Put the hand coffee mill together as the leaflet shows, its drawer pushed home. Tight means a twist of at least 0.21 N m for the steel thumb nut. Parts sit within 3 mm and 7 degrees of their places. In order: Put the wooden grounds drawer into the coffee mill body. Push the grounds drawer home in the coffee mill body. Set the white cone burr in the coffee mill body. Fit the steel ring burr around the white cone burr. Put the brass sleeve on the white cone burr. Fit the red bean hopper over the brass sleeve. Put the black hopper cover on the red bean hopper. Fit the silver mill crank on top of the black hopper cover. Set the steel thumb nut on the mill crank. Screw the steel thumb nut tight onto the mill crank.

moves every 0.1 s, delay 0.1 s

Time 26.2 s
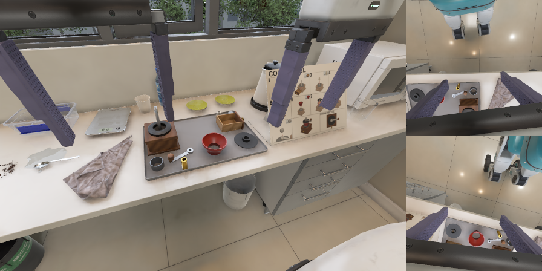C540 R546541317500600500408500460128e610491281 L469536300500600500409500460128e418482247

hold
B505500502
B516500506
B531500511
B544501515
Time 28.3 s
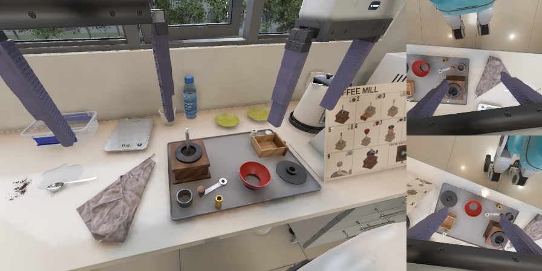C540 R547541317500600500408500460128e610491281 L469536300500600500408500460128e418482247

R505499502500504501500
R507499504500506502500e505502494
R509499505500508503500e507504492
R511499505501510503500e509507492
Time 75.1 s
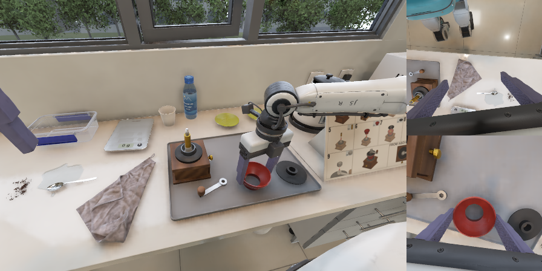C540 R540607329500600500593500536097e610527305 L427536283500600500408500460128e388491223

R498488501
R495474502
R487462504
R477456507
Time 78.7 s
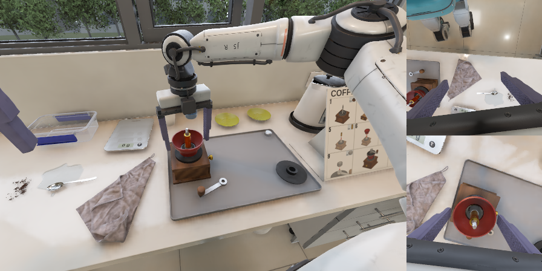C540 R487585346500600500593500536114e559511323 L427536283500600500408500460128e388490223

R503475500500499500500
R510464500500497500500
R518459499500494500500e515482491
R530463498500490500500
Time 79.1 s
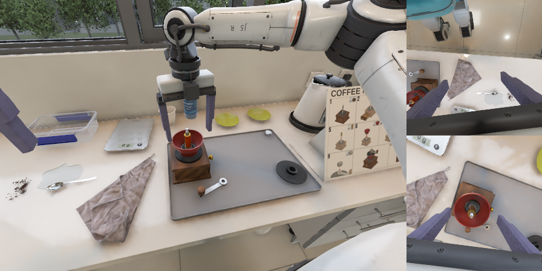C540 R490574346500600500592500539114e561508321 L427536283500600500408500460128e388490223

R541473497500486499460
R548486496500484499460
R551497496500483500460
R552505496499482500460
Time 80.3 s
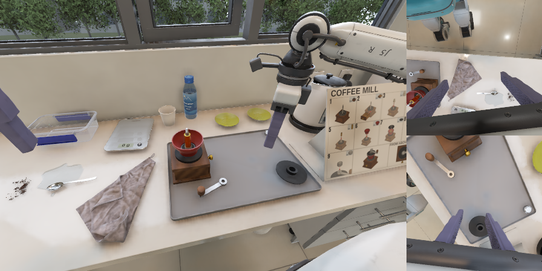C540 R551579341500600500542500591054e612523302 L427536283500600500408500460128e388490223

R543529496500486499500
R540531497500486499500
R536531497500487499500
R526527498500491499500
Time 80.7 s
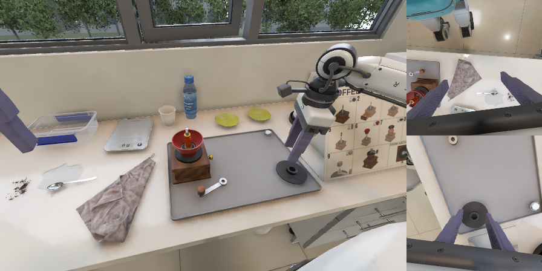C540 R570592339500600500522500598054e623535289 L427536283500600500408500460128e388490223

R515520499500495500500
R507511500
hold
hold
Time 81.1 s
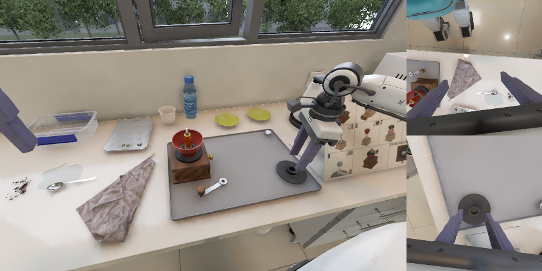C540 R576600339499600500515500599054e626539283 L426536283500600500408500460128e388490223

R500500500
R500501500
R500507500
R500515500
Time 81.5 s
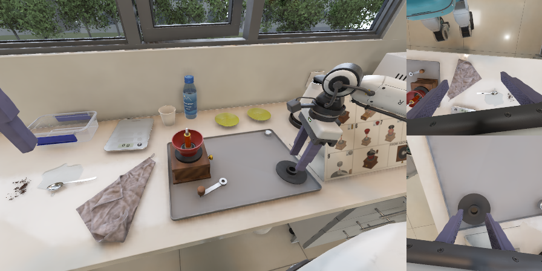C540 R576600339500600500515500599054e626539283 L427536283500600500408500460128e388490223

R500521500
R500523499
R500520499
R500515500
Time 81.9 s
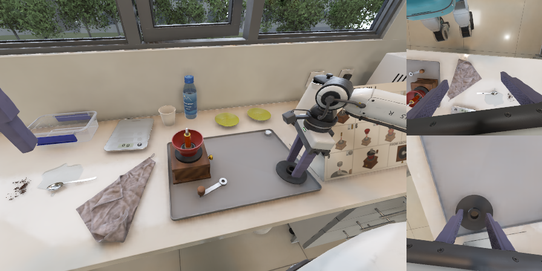C540 R576609338500600500515500599054e626540283 L427536283500600500408500460128e388490223

R500508500
hold
hold
R500499500500500500460
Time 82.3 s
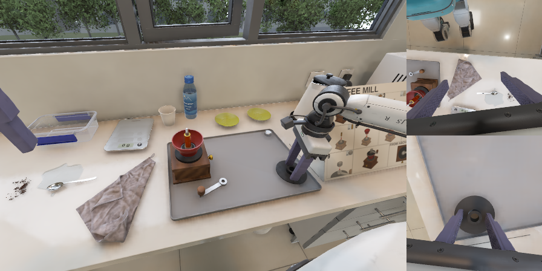C540 R576612338500600500515500599054e626540283 L427536283500600500408500460128e388490223

R500499501500500500460
R500500501500500500460
hold
hold
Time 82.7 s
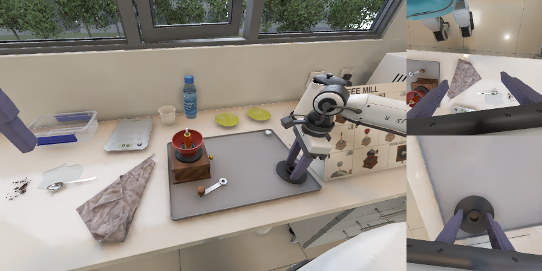C540 R576612339500600500515500599044e626540283 L427536283500600500408500460128e388490223

R500500500500500499466
hold
R500500500500500500500
hold
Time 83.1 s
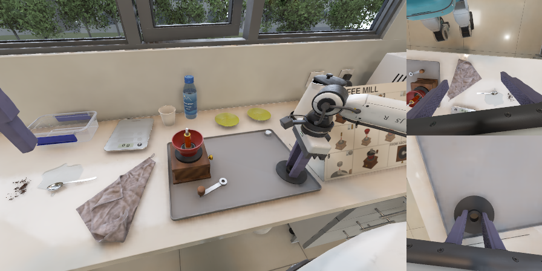C540 R576612339500600500515500599033e626539283 L427536283500600500408500460128e388490223

hold
hold
hold
R499489500
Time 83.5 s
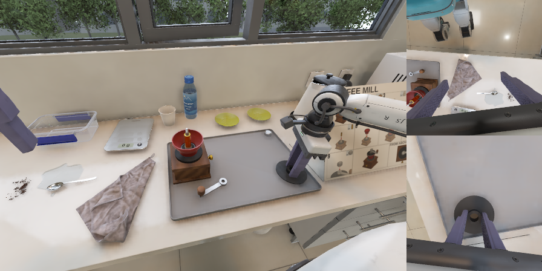C540 R576612339500600500515500599033e626540283 L427536283500600500408500460128e388490223

R497478500
R487468501
R476463502
R468463502
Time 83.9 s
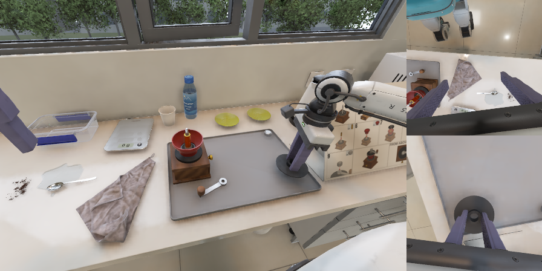C540 R572601339500600500515500599033e625539284 L426536283500600500408500460128e388490223

R463466502e482478526
R460469503e479472527
R458471504e476474527
R457474503e473476526
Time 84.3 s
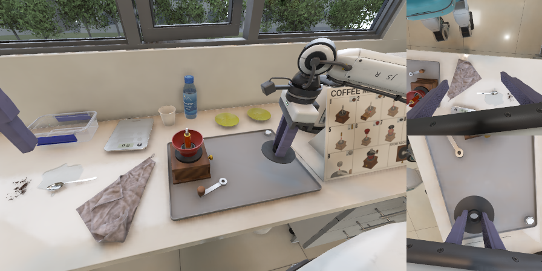C540 R556587340501600500515500599033e618529296 L427536283500600500408500460128e388490223

R456475503
R455476504
R454478504
R454480503
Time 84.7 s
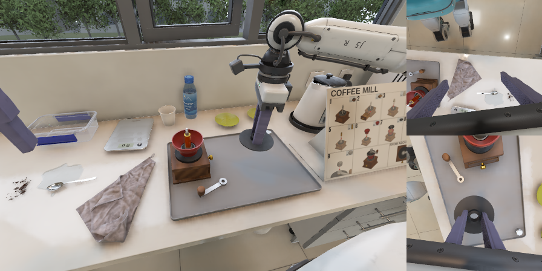C540 R536576342501600500515500599033e605518307 L427536283500600500408500460128e388490223

R453481503e462479516
R452482504e459480514
R452483504e457483512
R452485504e456486510
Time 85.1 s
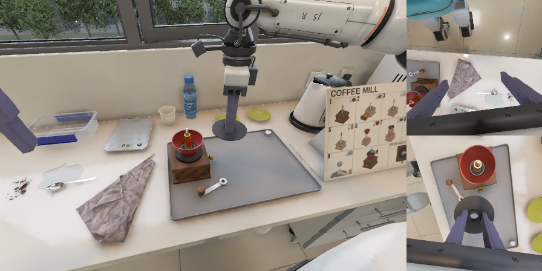C540 R515568343501600499515500599033e587509315 L427536283500600500408500460128e388490223

R452488504
R452493504
R455498503
R468505502
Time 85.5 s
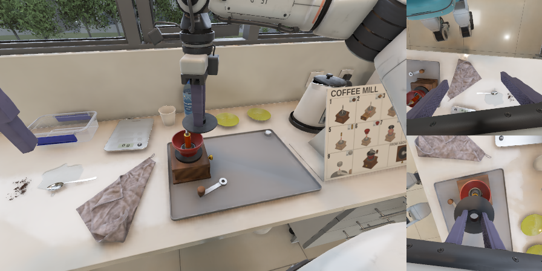C540 R494564345501600499515501599033e566505319 L427536283500600500408500460128e388490223

R482510502
R493508501
R498503501
hold
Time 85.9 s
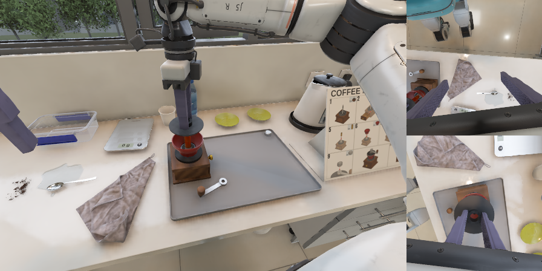C540 R487567346500600500515500599033e557506321 L427536283500600500408500460128e388490223

hold
R500507500
R500514500
R501516500
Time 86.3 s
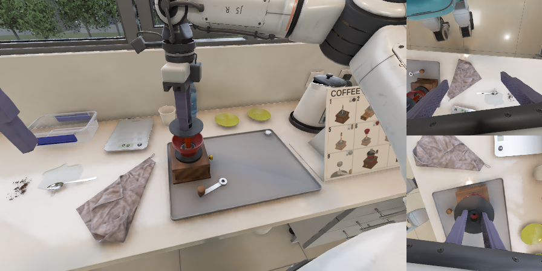C540 R487569346500600500515500599033e558506321 L427536283500600500408500460128e388490223

R501514500
R500511500
R500508500
R500505500
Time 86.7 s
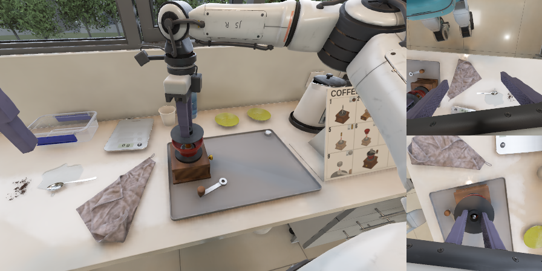C540 R487574346500600500515500599033e558509322 L427536283500600500408500460128e388490223

hold
hold
hold
R500504500
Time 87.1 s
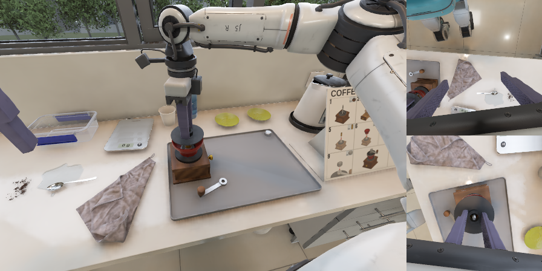C540 R487575346500600500515500599033e559509322 L427536283500600500408500460128e388490223

R500509500
R500512500
R500510500500500500517
R500506500
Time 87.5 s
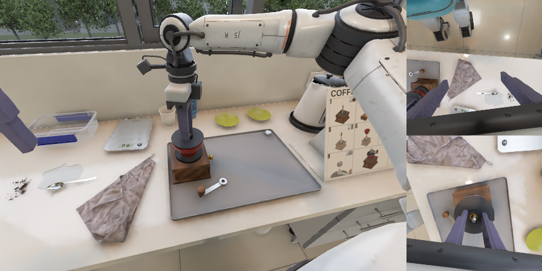C540 R487579346500600500515500599033e559511323 L427536283500600500408500460128e388490223

hold
hold
hold
R500500500
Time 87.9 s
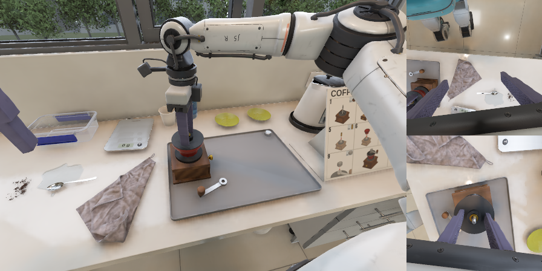C540 R487580346500600500515500599050e559512323 L427536283500600500408500460128e388490223

hold
hold
R500490500e499492497
R500478499
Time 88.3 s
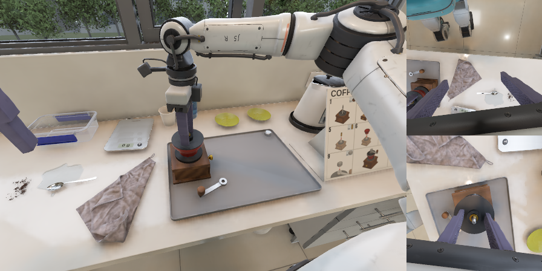C540 R487580346500600500515500599050e559512323 L427536283500600500408500460128e388490223

R501466497500501500500
R502460492500503500500
R507466480500507500500
R511479469500511500490
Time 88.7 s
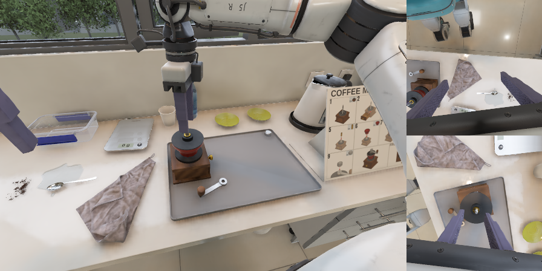C540 R488565343500600500519500598050e559505320 L427536283500600500408500460128e388490223

R514500463500513500500
R514518462499513500500
R513532467499512500500e517503499
R510539473499510500500e512506501
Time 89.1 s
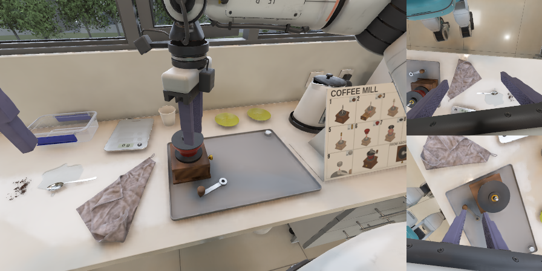C540 R494567328500600501537500593040e567502318 L427536283500600500408500460128e388490223

R508543479499508500500e507511504
R506545485499506500500e503514506
R504545489
R502543493500502500500
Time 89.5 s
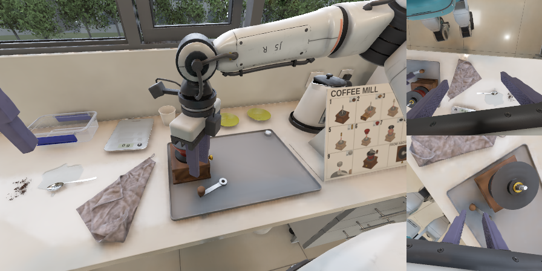C540 R497586319500600500547500588040e571506319 L427536283500600500408500460128e388490223

R501534497
R501523498
R501512499
hold
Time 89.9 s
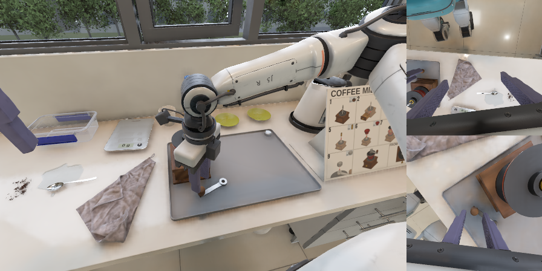C540 R497599318500600500548500588040e570512322 L427536283500600500408500460128e388490223

hold
hold
hold
R500506500
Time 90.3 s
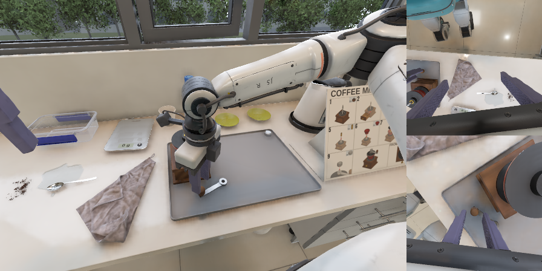C540 R498600318500600500548500588040e570513322 L427536283500600500408500460128e388490223

R499514500
R500520500
R500522500
R500519500e495505502
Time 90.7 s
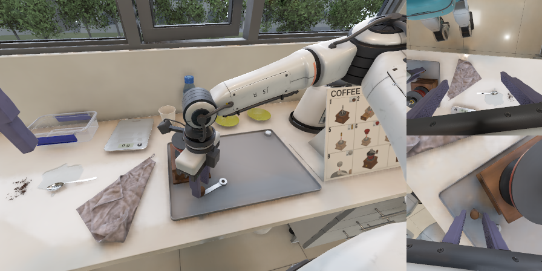C540 R497606318500600500548500588040e569515323 L427536283500600500408500460128e388490223

R500514500
R500506501
hold
hold
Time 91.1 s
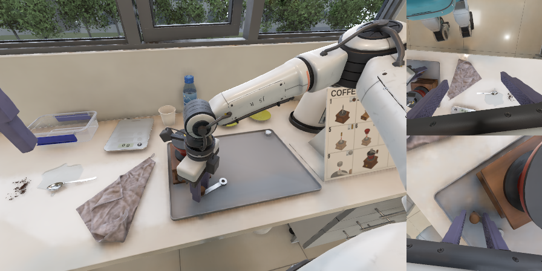C540 R497611318500600500548500588040e567517324 L427536283500600500408500460128e388490223

R500500500500500500460
hold
hold
hold
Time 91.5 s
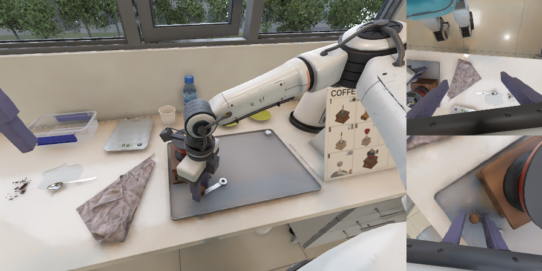C540 R497611318500600500548500588040e567517324 L427536283500600500408500460128e388490223

hold
hold
hold
hold
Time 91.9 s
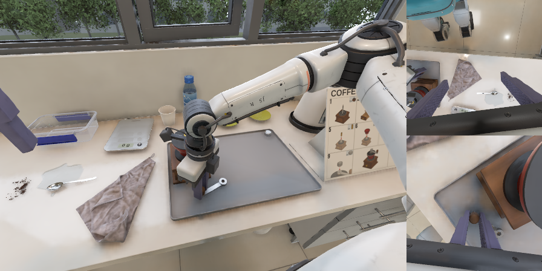C540 R497611318500600500548500588023e567517324 L427536283500600500408500460128e388490223

R500489500
R500476500
R499463500500501500500
R499455501500502500500
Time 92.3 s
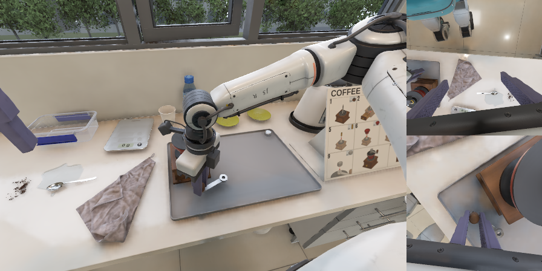C540 R497604318500600500548500588023e569515323 L427536283500600500408500460128e388490223

R499451505500505499500
R498452508499509499500
R496455513499515500500e499480491
R495459518500520500500
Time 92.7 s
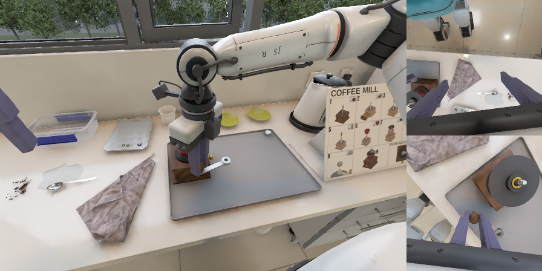C540 R497583320500600499557501582023e571507320 L427536283500600500408500460128e388490223

R493464522501524499500
R492470525501528499500
R492476528500531500500
R492481530500533500500
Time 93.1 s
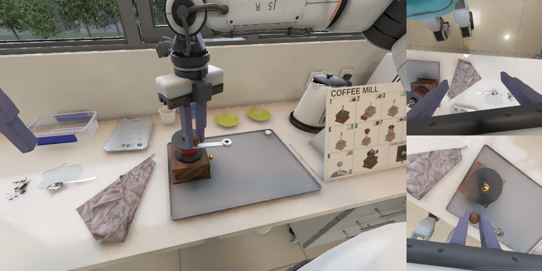C540 R494568330500600499584500554023e568500317 L427536283500600500408500460128e388490223

R491486531501534500500
R490490531501535500500
R491494532501536500500e479495499
R490497532501536500500
